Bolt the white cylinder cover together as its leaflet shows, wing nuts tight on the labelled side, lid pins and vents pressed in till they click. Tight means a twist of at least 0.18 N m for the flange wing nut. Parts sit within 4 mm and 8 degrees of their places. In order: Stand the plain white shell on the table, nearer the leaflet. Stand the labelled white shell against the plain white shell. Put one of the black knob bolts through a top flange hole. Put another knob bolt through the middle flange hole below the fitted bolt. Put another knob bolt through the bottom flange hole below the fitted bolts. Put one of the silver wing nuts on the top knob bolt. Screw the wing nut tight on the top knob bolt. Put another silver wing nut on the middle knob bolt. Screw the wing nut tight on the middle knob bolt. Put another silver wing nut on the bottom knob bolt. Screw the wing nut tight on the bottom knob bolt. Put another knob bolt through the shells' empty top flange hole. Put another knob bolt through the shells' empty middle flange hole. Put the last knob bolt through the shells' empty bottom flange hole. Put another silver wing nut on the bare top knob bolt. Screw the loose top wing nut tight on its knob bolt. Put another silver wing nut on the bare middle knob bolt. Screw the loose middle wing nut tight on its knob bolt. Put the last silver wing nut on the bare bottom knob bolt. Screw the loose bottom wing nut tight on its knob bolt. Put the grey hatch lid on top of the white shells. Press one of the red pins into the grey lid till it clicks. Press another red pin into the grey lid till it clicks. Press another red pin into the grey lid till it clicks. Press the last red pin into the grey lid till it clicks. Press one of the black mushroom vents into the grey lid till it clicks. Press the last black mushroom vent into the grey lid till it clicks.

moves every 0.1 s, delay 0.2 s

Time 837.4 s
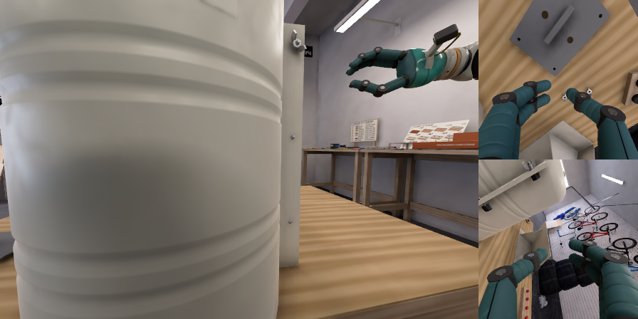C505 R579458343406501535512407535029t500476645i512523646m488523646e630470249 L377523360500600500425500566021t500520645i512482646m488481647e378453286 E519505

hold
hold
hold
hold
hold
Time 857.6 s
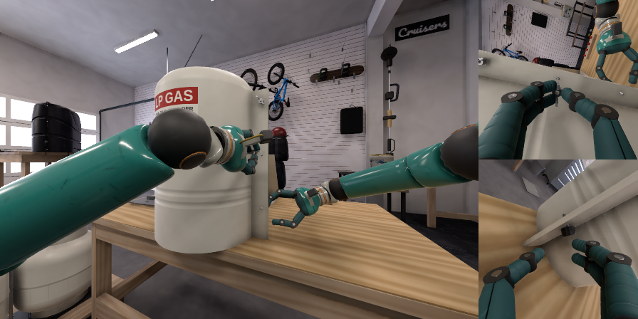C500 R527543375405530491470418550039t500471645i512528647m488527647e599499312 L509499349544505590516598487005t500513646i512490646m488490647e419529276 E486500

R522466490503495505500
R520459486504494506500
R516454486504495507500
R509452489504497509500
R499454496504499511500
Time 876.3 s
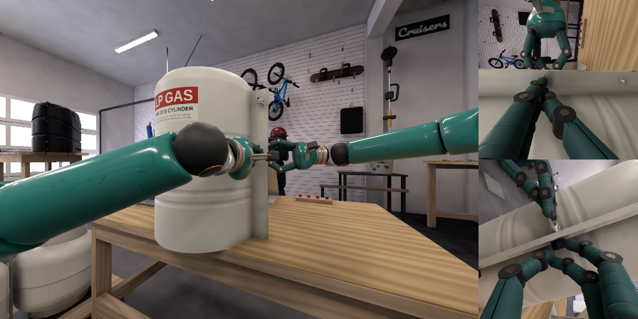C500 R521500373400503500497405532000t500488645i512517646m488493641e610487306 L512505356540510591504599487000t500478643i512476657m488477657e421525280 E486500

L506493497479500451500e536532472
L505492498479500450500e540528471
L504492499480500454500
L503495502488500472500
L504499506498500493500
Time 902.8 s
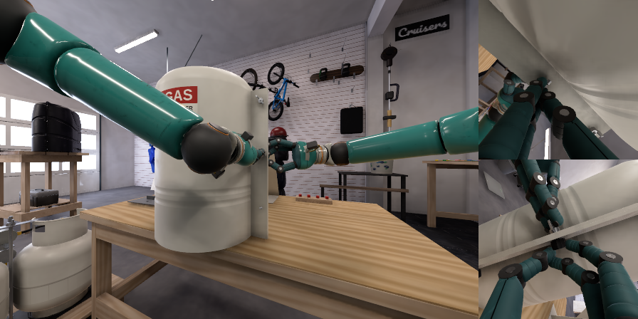C500 R521500373400503499497405531000t500488645i512517646m488492640e610487306 L509495361534493594432430520000t500477643i512475658m488477657e425460296 E486500

L493507496484500464500
L493508494481500456500e482536498
L495508493480500454500i500509499e484535496
L498508496480500454500e486537495
L501508498481500455500e489540494
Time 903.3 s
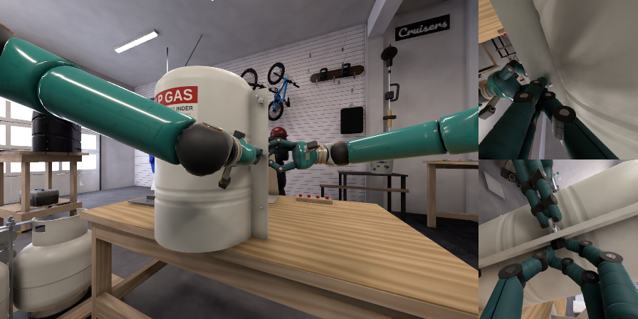C500 R521500373400503499497405531000t500488645i512517646m488492640e610487306 L506498359532498595409472530000t500477643i512475658m488476657e419471295 E486500

L502508499481500455500e493540493
L504507498481501455500e495538492
L505506498481501455500e499538491
L506506497480501455500e501540489
L507504497480500455500e503540487
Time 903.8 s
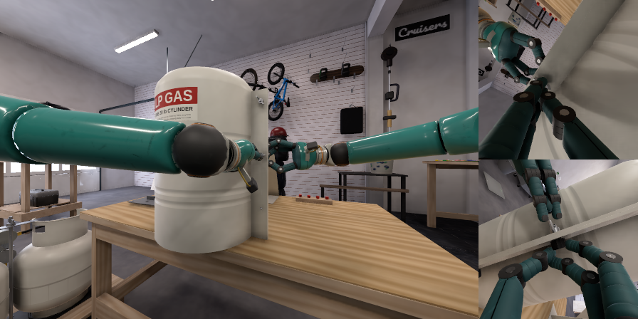C500 R521500373400503499497405531000t500488645i512517646m488492640e610487306 L507503358533506594424561523000t500477643i512475658m488476657e414492292 E486500

L508502496481500455500e507540486
L508501496481500455500e509541484
L508500496481501455500e512540483
L508497496481501454500e516540481
L507496496481500455500e521538479
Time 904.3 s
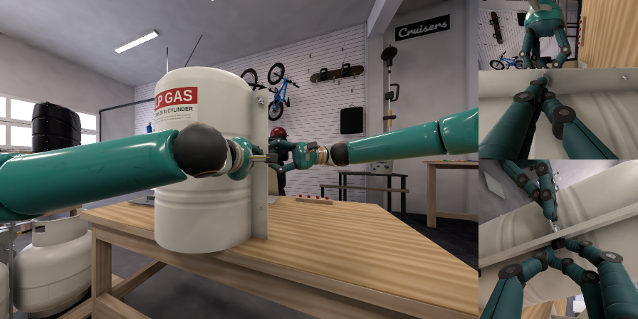C500 R521500373400503500497405531000t500488645i512517646m488492640e610487306 L511506356540510591500599490000t500477643i512475658m488476657e416514285 E486500

L507495497480500455500e525537477
L506494498481501455500e528535476
L504493498481500455500e531533475
L502492499482500459500e533527476
L503495503490500475500e523514486
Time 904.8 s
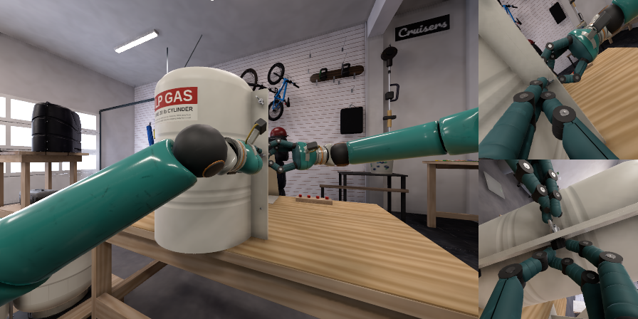C500 R521500373400503499497405531000t500488645i512517646m488492640e610487306 L515503354547505588573554458000t500477643i512475658m488476657e428535273 E486500

L504499506498500494500
L503503508508500518500
L502507508516499537500
L499508506520499545500e470469527
L496507503520500546500e469464526
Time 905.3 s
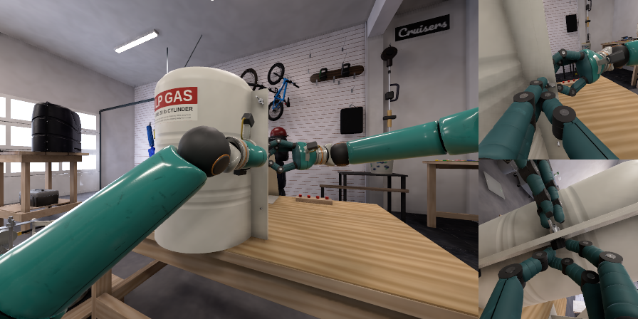C500 R521500373400503500497405531000t500488645i512517646m488492640e610487306 L517502356548503588584526453000t500477643i512475658m488476657e436539270 E486500

L494504503519500545500e473463523
L493502503520500545500e478462521
L493502503520500545500e481460520
L492501503520500545500e485459518
L493499503519500545500e489459516
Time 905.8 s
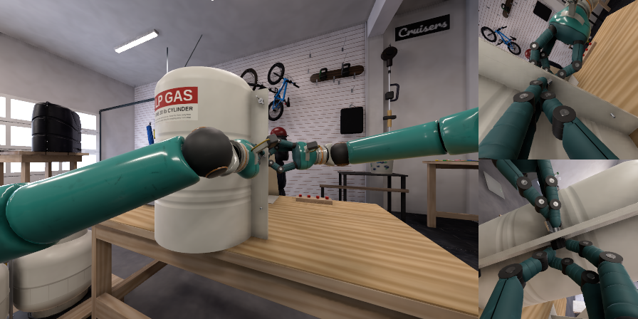C500 R521500373400503499497405531000t500488645i512517646m488492640e610487306 L514505359542508590529593478000t500477643i512475658m488478657e421521283 E486500

L493498503519499545500e494459514
L494497503520499546500i500509499e497459513
L494496503520499546500e498461511
L495495503519499545500e502461510
L496494502519499545500e503461508
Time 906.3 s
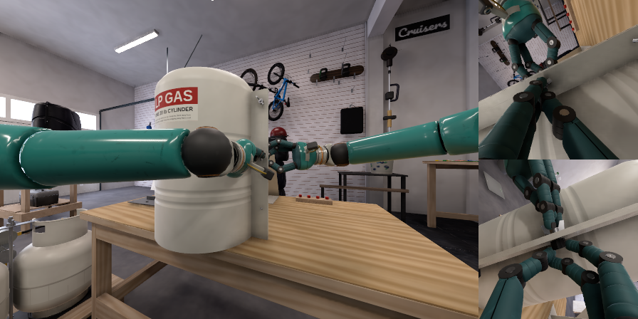C500 R521500373400503499497405531000t500488645i512517646m488492640e610487306 L510504361535507593446583514000t500477643i512474658m488477657e416499291 E486500

L498493502519499546500e507460507
L499493501519499546500e510460506
L500492500519499546500e511462504
L502493500519499546500e515463503
L503493499520499546500e516462501
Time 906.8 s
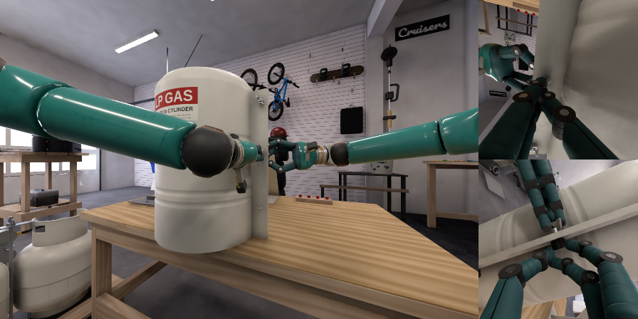C500 R521500373400503500497405531000t500488645i512517646m488492640e610487306 L507500362531499595405504531000t500477642i512474658m488477657e418477295 E486500

L503494498518499543500e519466500
L502497499511499526500e511478499
L500501500503500509500
hold
hold
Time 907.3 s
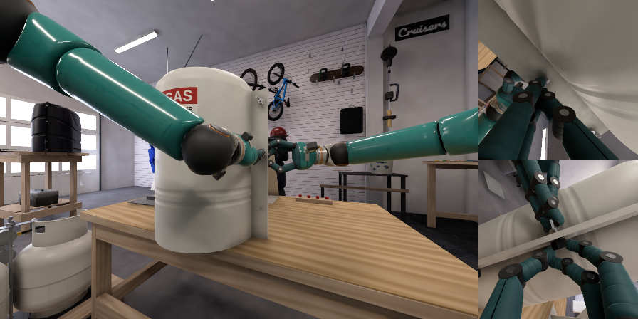C500 R520501373400503500497405531000t500488645i512517646m488492640e610487306 L509496361534493594431431520000t500477642i512473658m488477657e426460296 E486500

L496505498491499480500m500509499
L492509496482499461500m500511499e481533500
L492509494479500454500m500509499e479536498
L495508494480501453500i500510499m500507499e481536496
L498508496480501453500m500506499e485538495
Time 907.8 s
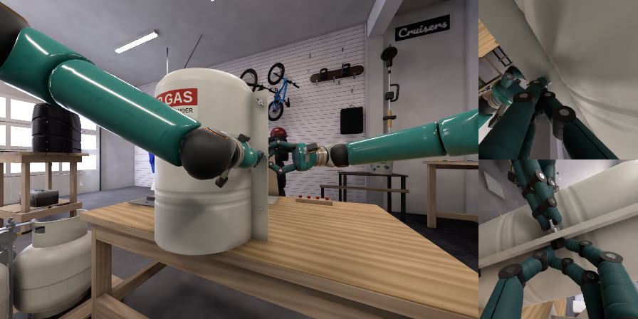C500 R521501373400503499497405531000t500488645i512517646m488492640e610487306 L507499360532496595415454526000t500477642i512475658m488476658e422467296 E486500

L500508498480500454500i500509499m500508499e489539494
L503509498480500454500m500509499e492541493
L505508498480501454500e494541491
L505506498481501455500e497540490
L506505497481500454500e500540489
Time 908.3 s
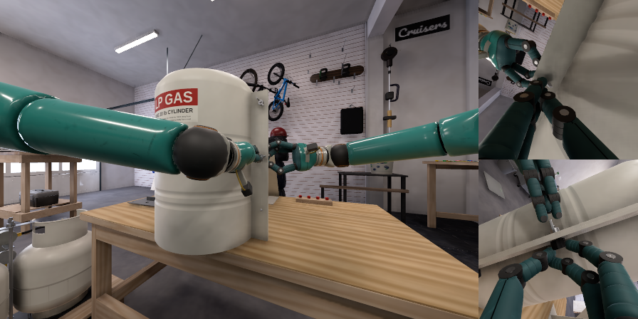C500 R521501373400503500497405531000t500488645i512517646m488492640e610487306 L506504358532505595416548526000t500477642i512475658m488476657e414488293 E486500

L507504496480500454500e503541487
L508502496480501454500e506540485
L508500496481501455500e509540484
L508499496481500455500e513541483
L508498496480500454500e517540481
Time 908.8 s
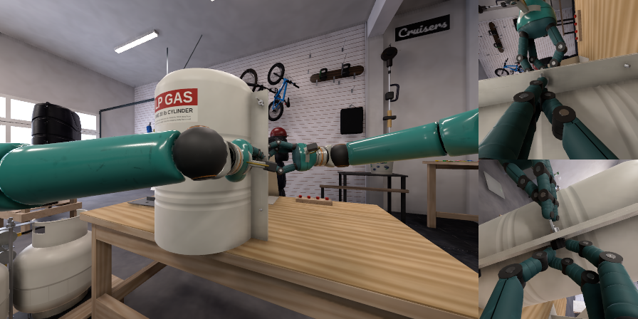C500 R521501373400503500497405531000t500488645i512517646m488492640e610487306 L510507356539510592486599496000t500477642i512475658m488476657e415510286 E486500

L507496497481501455500e520538479
L506494497481500455500e524537477
L505493497481500454500e528535476
L504492498481500454500
L503493500482500457500
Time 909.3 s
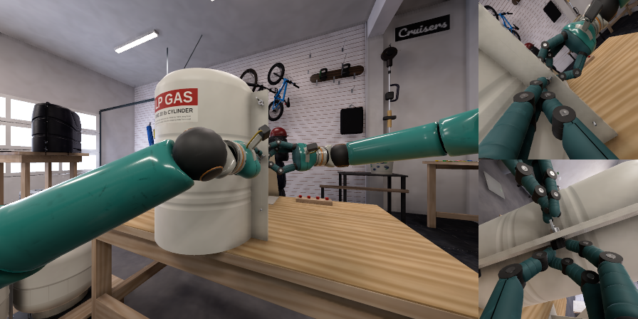C500 R521501373400503500497405531000t500488645i512517646m488492640e610487306 L515505354546507589565566462000t500477642i512475658m488476657e425531276 E486500

L503495503489500474500
L504499506498500495500
L504503508509500519500e486485516
L502507508517500538500e472473526
L498508506520500546500e469467527
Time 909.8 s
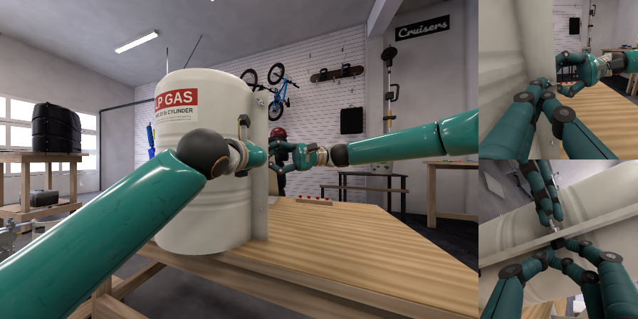C500 R521501373400503500497405531000t500488645i512517646m488492640e610487306 L517502355548501588587510452000t500477642i512475658m488476657e438542267 E486500

L496506503520500547500e471464526
L494504503521500547500e474461525
L494502503521500547500m500508499e478459523
L493500503521500547500m500509499e482458521
L494499503519500543500i500511499m500510499e487461517
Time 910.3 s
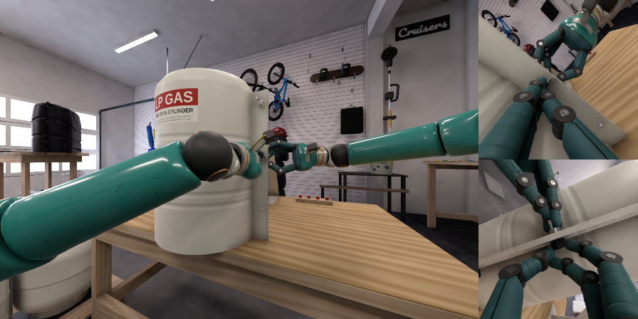C500 R521501373400503500497405531000t500488645i512517646m488492640e610487306 L515506358544508589546584470000t500477643i512474658m488479657e423525280 E486500

L497499501511500527500i500513499m500510498e494475510
L500499500504500510500i500517498m500513498
Li500519497m500514497
Li500522496m500515497
L501500500501500502500i500523496m500516496
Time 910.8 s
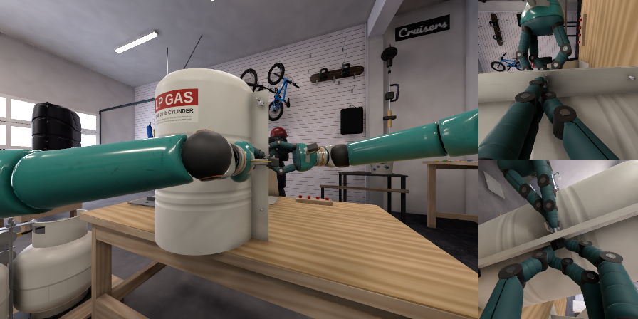C500 R521501373400503500497405531000t500488645i512517646m488492640e610487306 L512507360539509592489599495000t500478643i512472658m488483657e417510287 E486500

L499500501507500517500i500525496m500517496
L498500502513500531500i500527495m500517496e497472511
L499501501510500524500i500529494
Li500531493m500513497
Li500533492m500513497
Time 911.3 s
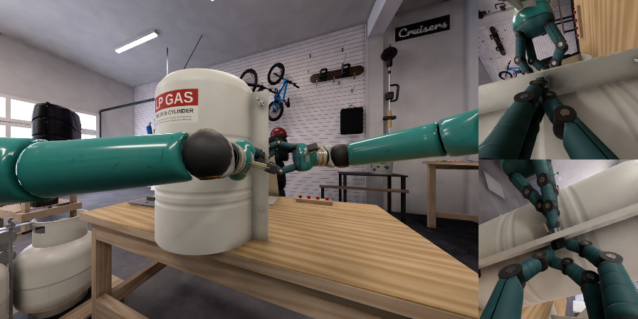C500 R521501373400503500497405531000t500488645i512517646m488492640e610487306 L511506361537507593465594506000t500479644i512474658m488486656e416503289 E486500

Li500535491m500514497
Rt500519491i500475489m500494496 L502504500497500497500i500537490
Rt500507497i500491497m500498498 L505505498490500481500i500538489m500515496
Rt500499500i500501500m500501500 L508505496482501463500i500539489m500515496e506532489
Rt500498500i500502500m500502500 L508504491478501455500i500540488m500516496e507539484
